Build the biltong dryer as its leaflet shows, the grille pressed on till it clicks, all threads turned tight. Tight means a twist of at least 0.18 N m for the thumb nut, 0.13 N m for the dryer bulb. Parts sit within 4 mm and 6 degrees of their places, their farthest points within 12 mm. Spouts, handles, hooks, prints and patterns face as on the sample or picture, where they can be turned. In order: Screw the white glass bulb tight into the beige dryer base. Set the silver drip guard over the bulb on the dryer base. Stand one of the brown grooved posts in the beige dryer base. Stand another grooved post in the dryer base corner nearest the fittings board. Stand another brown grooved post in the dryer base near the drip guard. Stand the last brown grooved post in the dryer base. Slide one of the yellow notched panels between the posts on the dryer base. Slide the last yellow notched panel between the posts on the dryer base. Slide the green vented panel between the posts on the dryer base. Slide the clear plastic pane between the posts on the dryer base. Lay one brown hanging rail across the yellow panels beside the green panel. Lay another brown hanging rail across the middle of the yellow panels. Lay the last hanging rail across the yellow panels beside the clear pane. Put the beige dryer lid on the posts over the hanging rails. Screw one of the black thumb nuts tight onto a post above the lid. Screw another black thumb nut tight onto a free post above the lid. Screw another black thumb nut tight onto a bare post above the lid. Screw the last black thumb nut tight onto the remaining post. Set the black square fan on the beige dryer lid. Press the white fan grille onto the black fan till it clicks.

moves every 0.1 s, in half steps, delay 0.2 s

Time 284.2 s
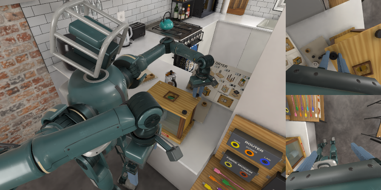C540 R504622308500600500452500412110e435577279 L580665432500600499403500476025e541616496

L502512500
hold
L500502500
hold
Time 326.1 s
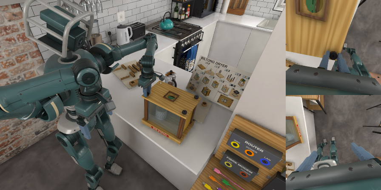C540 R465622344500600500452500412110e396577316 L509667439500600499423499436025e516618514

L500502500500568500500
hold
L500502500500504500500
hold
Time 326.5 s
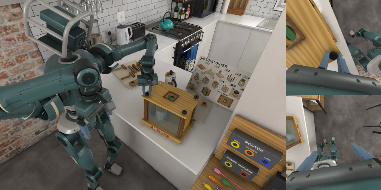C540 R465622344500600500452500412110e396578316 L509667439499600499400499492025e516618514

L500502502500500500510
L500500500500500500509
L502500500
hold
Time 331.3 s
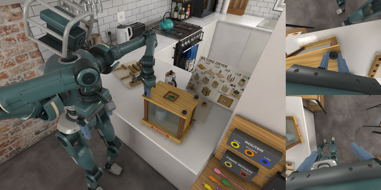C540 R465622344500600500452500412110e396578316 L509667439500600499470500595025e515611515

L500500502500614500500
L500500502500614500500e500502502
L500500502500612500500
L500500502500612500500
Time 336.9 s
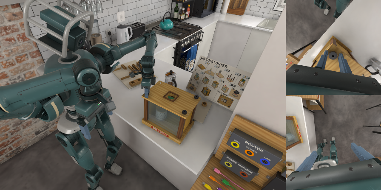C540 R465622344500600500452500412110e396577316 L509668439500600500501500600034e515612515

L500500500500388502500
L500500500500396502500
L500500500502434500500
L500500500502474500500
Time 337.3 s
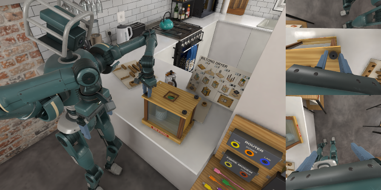C540 R465622344500600500452500412110e396577316 L509668439500600499429500570034e515610515

L500500500500496500500
L500500500500500500492
hold
hold
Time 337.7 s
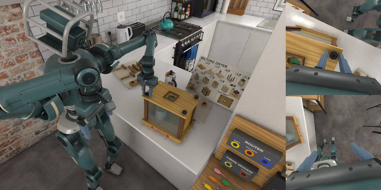C540 R465622344500600500452500412110e396577316 L509668439500600500416500554034e515610515

L500500500500500500492
hold
L500500500500500500492
L500500500500508500500
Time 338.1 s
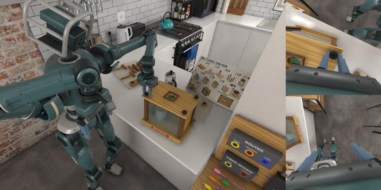C540 R465622344500600500452500412110e396577315 L509668439500600500416500554025e515610514

L500500500500546500500e499498504
L500500500498586500500
L500500500498606500500
L500500500500610500500
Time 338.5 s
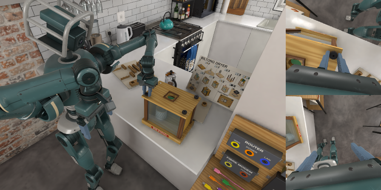C540 R465622344500600500452500412110e396577316 L509668439500600500430500571025e515610515

L500500500500612500500e500500498
L500500500500612500500
L500500500500612500500
L500500500500612500500
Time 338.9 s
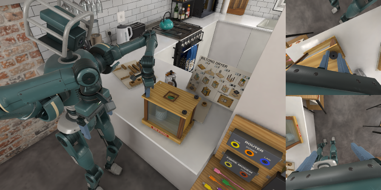C540 R465622344500600500452500412110e396577316 L509668439500600500502500600025e515611514

L500500502500612500500
L500500502500612500500e500502502
L500500502500612500500
L500500502500612500500
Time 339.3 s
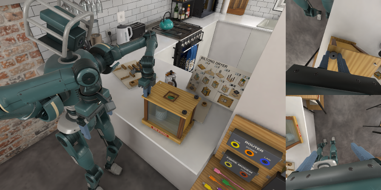C540 R465622344500600500452500412110e396578316 L509668439500600500574500568025e515613514

L500500502500612500500
L500500502500612500500e500500500
L500500500500612500500
L502500500500612500500
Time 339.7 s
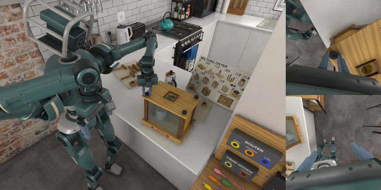C540 R465622344500600500452500412110e396577316 L509668439500600499600500493025e515614515

L502500500500612500500
L502500500500612500500
L500500500500612500500e500498498
L500500500500612500500
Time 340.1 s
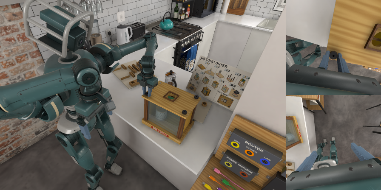C540 R465622344500600500452500412110e396577316 L509668439499600499564500423025e516616514

L500500500500612500500
L502500500500612500500
L502500500500612500500
L502500500500612498500e500498498
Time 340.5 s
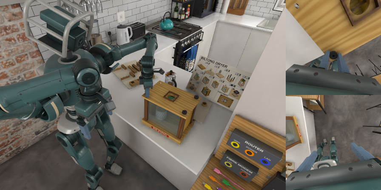C540 R465622344500600500452500412110e396578316 L509668439499600499499499400025e516616514

L502500498500612498500
L500500498500612500500
L500500498500612500500
L502500498500606500500
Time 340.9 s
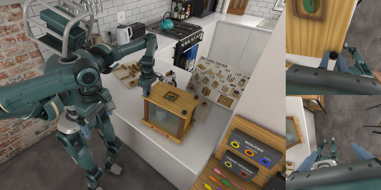C540 R465622344500600500452500412110e396577316 L509668439499600500421499439025e516618514

L500500498500568500500
L500500500500526500500
hold
hold
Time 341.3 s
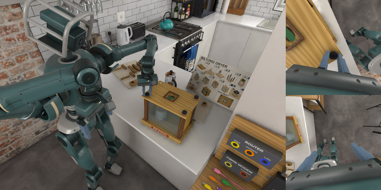C540 R465622344500600500452500412110e396577316 L509668439499600500400499495025e516619514

hold
L500500500500500500500
L500500500500500500510
L500500500500500500509
hold
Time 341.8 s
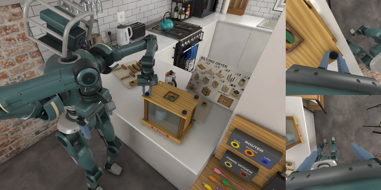C540 R465622344500600500452500412110e396577316 L509668439500600500400500495026e516619514

hold
L500500500500476500500e498490498
L500500500500434500500
L500500500500402500500
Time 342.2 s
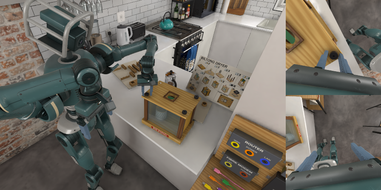C540 R465622344500600500452500412110e396578316 L509668439500600500401499489034e516618514

L500500500500390500500
L500500500500390500500
L500500500500390500500e498488500
L500500500500390500500
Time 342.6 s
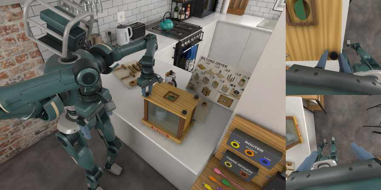C540 R465622344500600500452500412110e396578316 L509668439500600500434500425034e516618514

L500500498500388500500
L500500500500388502500
L500500500500390502500
L500500500500390500500e498490498
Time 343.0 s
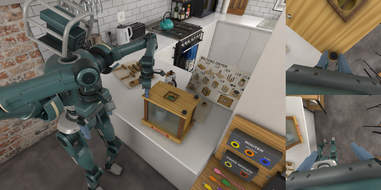C540 R465622344500600500452500412110e396577316 L509668439500600500508500400034e516616514

L500500500502388500500
L500500500500388500500
L500500500500388500500
L500500500500390500500e498490500
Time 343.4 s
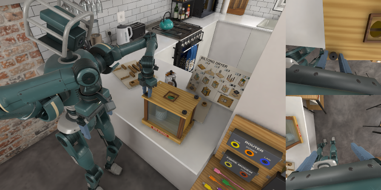C540 R465622344500600500452500412110e396577316 L509668439500600500577500436034e516615514

L500500500500390500500
L500500500500390500500
L500500500500390502500
L500500500500390502500
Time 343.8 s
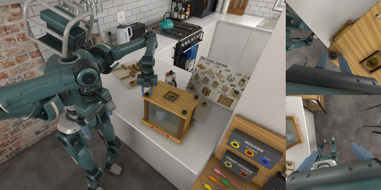C540 R465622344500600500452500412110e396577316 L509668439500600499599500511034e515614515

L500500500502388500500e500492500
L500500500502388500500
L500500500500390500500
L500500500500414500500e498492502
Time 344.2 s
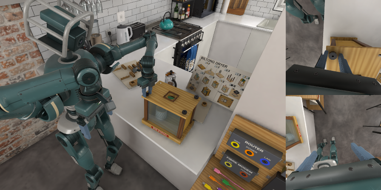C540 R465622344500600500452500412110e396577316 L509668439499600500562501579034e515613514

L500500500500454500500
hold
hold
L500500500500502500492
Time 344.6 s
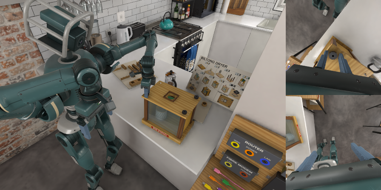C540 R465622344500600500452500412110e396578316 L509668439499600499526501597034e515612515

hold
hold
L500500500500500500492
hold
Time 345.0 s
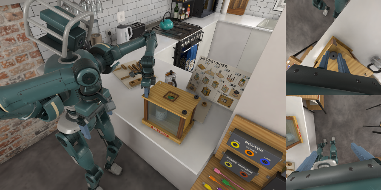C540 R465622344500600500452500412110e396577316 L509668439499600499526501596026e515612515

L500500500500500500492
L500500500500522500500
L500500500500564500500
L500500500500596500500
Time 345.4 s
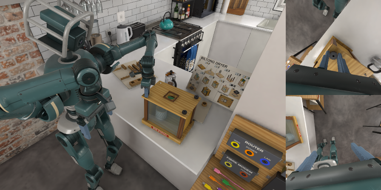C540 R465622344500600500452500412110e396577316 L509668439499600499532501595025e515612515

L500500502500606500500
L500500502500608500500e500500500
L500500502500608500500
L500500502500608500500
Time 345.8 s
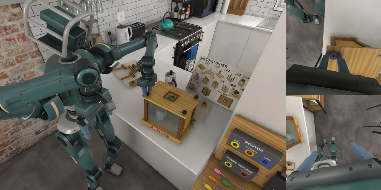C540 R465622344500600500452500412110e396577316 L509668439499600500581501558025e515614514

L502500502498608500500
L502500502498608500500e499506504
L502500502500608500500
L502500502500610498500
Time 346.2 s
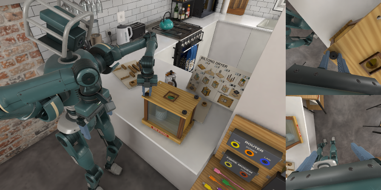C540 R465622344500600500452500412110e396577316 L509668439499600499597500476025e516615515

L502500502500610500500e500502502
L502500500500610500500
L500500500500610500500
L498500500500610500500
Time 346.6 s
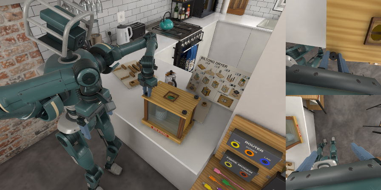C540 R465622344500600500452500412110e396577315 L509668439499600500560500420025e516615515

L498500500500612500500e502504500
L498500500500590500500
L500500502500546500500
L500500502500514500500
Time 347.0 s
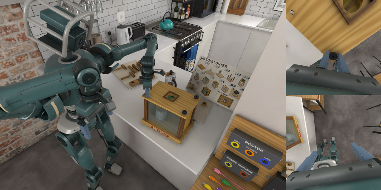C540 R465622344500600500452500412110e396577315 L509668439499600500483500401025e516617514

hold
hold
L500500502500518500500
L500500502500534500500
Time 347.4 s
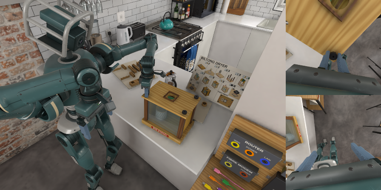C540 R465622344500600500452500412110e396577315 L509668439500600500477500403024e516617514

L500500502500526500500
L500500502500512500500
hold
hold
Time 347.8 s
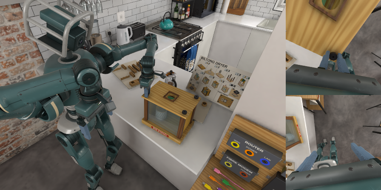C540 R465622344500600500452500412110e396577315 L510668439500600499463499407024e516617514

L498500502500538500500
L497500504500566500500e498496502
L499500504500554500500
hold
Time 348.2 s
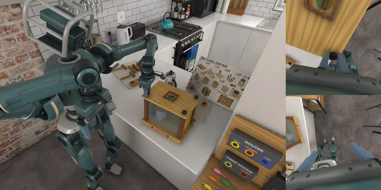C540 R465622344500600500452500412110e396577316 L509668439500600499443499418026e516617514

hold
hold
L502500502500502500514
hold
hold
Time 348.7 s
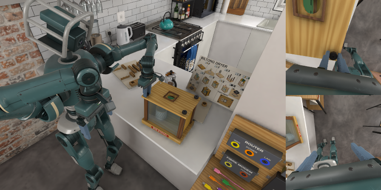C540 R465622344500600500452500412110e396578316 L509668439499600499435499424025e516617515

L500500500
hold
hold
hold
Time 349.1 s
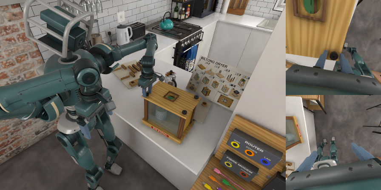C540 R465622344500600500452500412110e396578316 L509668439499600499435499424039e516617515

L500478498
L505456497
L518450491
L527460487
L520476489
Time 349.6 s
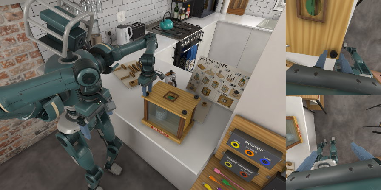C540 R465622344500600500452500412110e396578316 L510663439500600499435499424039e516615514

hold
hold
hold
hold
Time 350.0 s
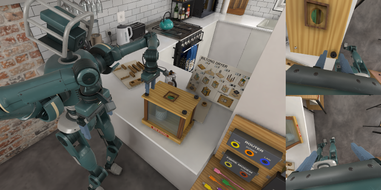C540 R465622344500600500452500412110e396578316 L513658437499600499435499424039e517613512

B501500501
B509496510
B523490527
B537485543
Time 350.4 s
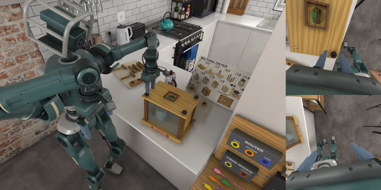C540 R465622344500600500452500412110e396578316 L514658437500600499435499424039e517613512

B546483552
B545483551
B536486542
B521491525
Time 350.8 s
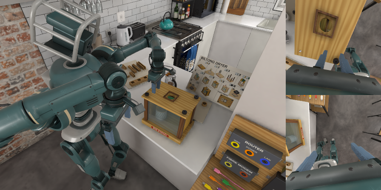C540 R487622339500600500464500407110e418578304 L524658437500600499445499416039e517613512

B510495513
B512492517
B524484532
B536477547
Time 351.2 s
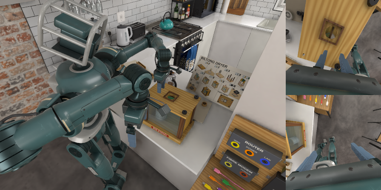C540 R500621338500600500471500404110e440578295 L529658439500600499452499412039e517613512

B541475553
B539476550
B529482538
B515490520
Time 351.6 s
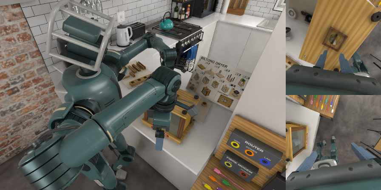C540 R521622334500600501483500401110e461578287 L537658438500600499463499407039e515613511

hold
hold
hold
hold
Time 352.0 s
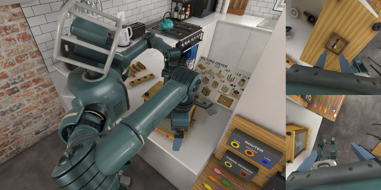C540 R529622335500600500489500401110e477578282 L539658439500600499468499405039e514613510

hold
hold
hold
L519504518500484500500
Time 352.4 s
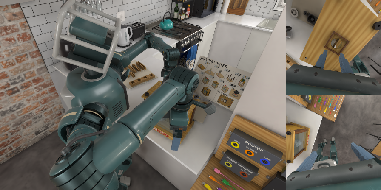C540 R529622335500600500489500401110e476578283 L539658439500600499468499405039e514613510

L540510536500468500500
L551512546500462500500
L551512546500462500500
L551510544500462500500
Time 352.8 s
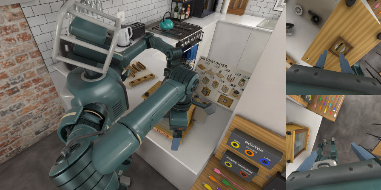C540 R529622335500600500489500401110e476578282 L546659445500600499486499401039e512615512

L551510544500462500500
L549512545502462500500
L549512545502462498500
L549512543500462498500
